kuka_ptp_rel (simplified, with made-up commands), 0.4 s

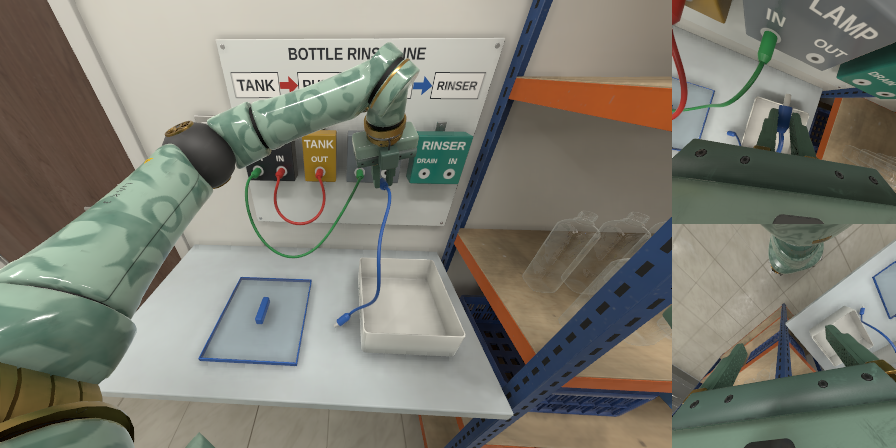R joints 138 42 -82 115 -96 135 -148, 309 -161 1274, 0 0 -100, 0 100 0, 110. L joints 110 30 -80 83 -142 116 46, 609 177 1183, 42 6 -91, 52 -83 19, 17. Torso joints 336. Base. Head 29 34. Camera 145 42 1390, 72 40 -57, 48 -88 0

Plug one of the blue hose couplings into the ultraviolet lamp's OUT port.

L: PTP_REL {A1 -0.92, A2 -3.98, A3 -1.36, A4 -8.19, A5 0.06, A6 -5.07, A7 -6.77}
L: GRIP(0.4)
